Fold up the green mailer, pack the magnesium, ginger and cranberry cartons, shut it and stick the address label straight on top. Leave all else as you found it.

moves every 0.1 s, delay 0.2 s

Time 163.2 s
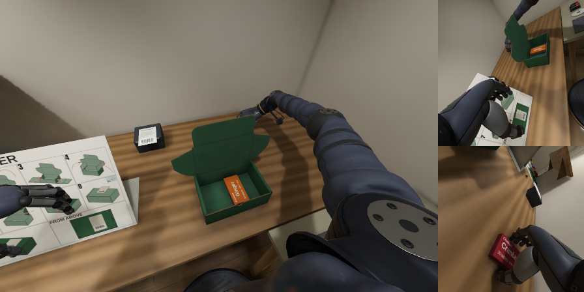C545 R531636415486593533405497468072t515503624i521590626m504590625r487591622l473592608e572570337 L413583274503600504448505415073t515497624i521410626m504409625r487409622l472407608e369552180 E472545

Rt500505500i500498499m500496500r500496500l500496501
Ri500497499m500495500r500495500l500495501
Rt500505500i500496500m500495500r500495500l500494501
Rt500505500i500494500m500495500r500495500l500495500
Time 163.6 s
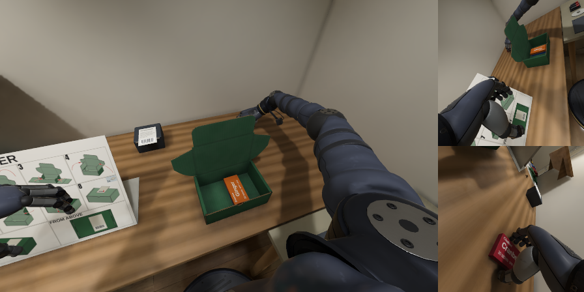C545 R531636415486593533405497468068t515506624i521589625m504588625r487589622l473589609e572570336 L414583274503600504448505415073t515497624i521410626m504409625r487409622l472407608e369552180 E472545

Rt500505500i500494500m500495500r500495500l500496500
Rt500505500i500495500m500495500r500495500l500496500
Rt500504500i500495500m500495500r500495500l500496500
Rt500499500i500495500m499500500r500495500l500496500
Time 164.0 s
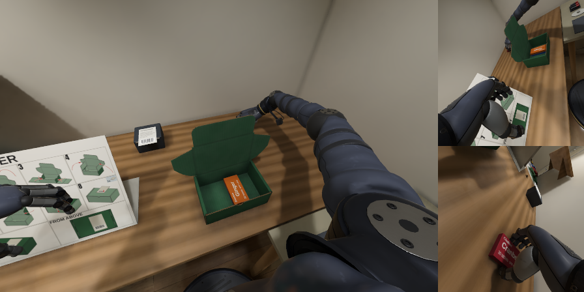C545 R531636415486593533405497468056t515511624i521582625m504582625r487583622l473583609e572570336 L414583274503600504448505415073t515497624i521410626m504409625r487409622l472407608e369552180 E472545

Rt499500500i500499500r500495500l500497500
Rt500505500i500499500m500499500
Rt501511499i500497500m500497500
Rt501513499i500495500
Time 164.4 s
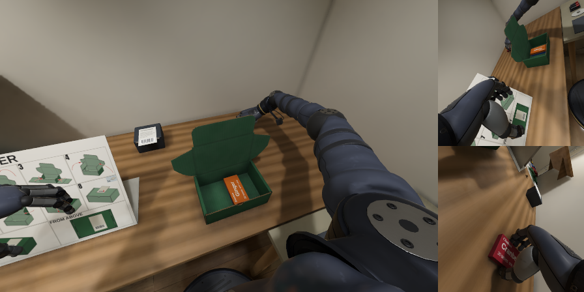C545 R531636415486593533405497468055t515511624i521580625m504581625r487576622l473578609e572570336 L414583274503600504448505415073t515497624i521410626m504409625r487409622l472407608e369552180 E472545

hold
R500499500t500512499i500492499m500495499r500498500l500498500
R500496500
R500492500
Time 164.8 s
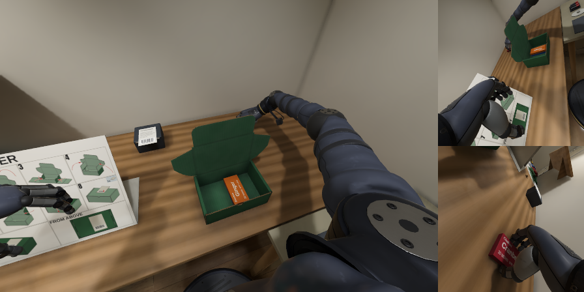C545 R531636415486593533405497468052t515514624i521580625m504581625r487576622l473578609e572570336 L414583274503600504448505415073t515497624i521410626m504409625r487409622l472407608e369552180 E472545

R500488500
R500484500
R500482500
R500488500
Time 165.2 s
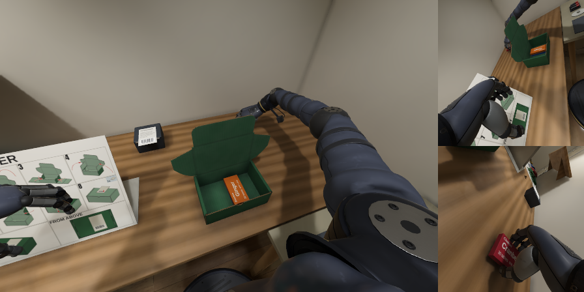C545 R531632415486593533405497468051t515514624i521579625m504580625r487575622l473576609e574568336 L414583274503600504448505415073t515497624i521410626m504409625r487409622l472407608e369552180 E472545

R500496499
hold
hold
B499500499
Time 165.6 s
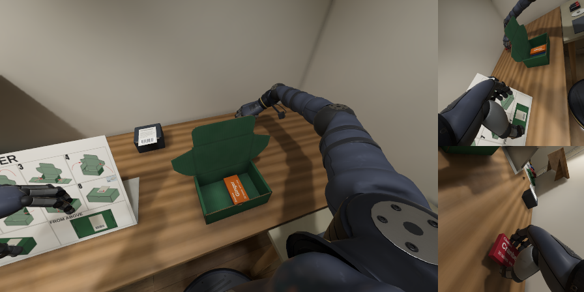C545 R531628415486593533405497468051t515514624i521579625m504580625r487575622l473576609e575566336 L414583274503600504448505415073t515497624i521410626m504409625r487409622l472407608e369552180 E472545

B492500492
R500499500 B479500480
R503498498 B464501465
B452502453
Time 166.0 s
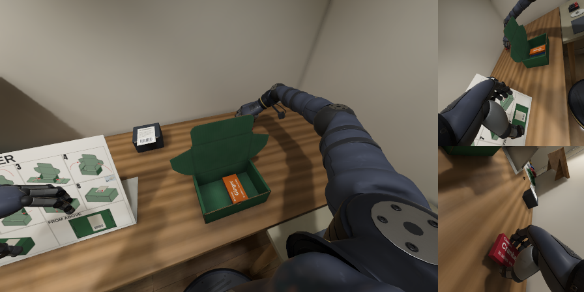C546 R532628415487593533405498468051t515514624i521579625m504580625r487575622l473576609e575566336 L414584274503600504448505415073t515497624i521410626m504409625r487409622l472407608e369552179 E472545

R505497497 B445503446
L502499499 B443503446
B446503449
B453502457
